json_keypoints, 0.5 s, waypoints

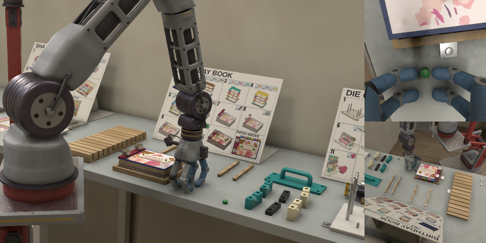R 678 177 -3, 1 0 -100, 71 70 0, 18, tips 18 -17 130, 18 17 130, -18 17 130, -18 -18 130. Base. Camera 376 -1099 557, 20 94 -27, 98 -19 6
{"arm": {"points": [677.2, 177.0, 116.9, 664.2, 163.5, -3.2, 691.4, 190.3, -3.0], "thumb": [18.4, -17.0, 130.1], "index": [18.4, 17.2, 130.1], "middle": [-18.4, 17.3, 130.2], "ring": [-18.4, -17.5, 130.1]}, "base": [0.0, 0.0, 0.000]}

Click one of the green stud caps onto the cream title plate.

{"arm": {"points": [676.7, 177.3, 115.3, 667.6, 167.7, -4.8, 687.2, 186.9, -4.6], "thumb": [18.3, -11.5, 130.4], "index": [18.4, 11.0, 130.5], "middle": [-18.4, 11.0, 130.7], "ring": [-18.4, -12.1, 130.3]}, "base": [0.3, -0.3, 0.000]}
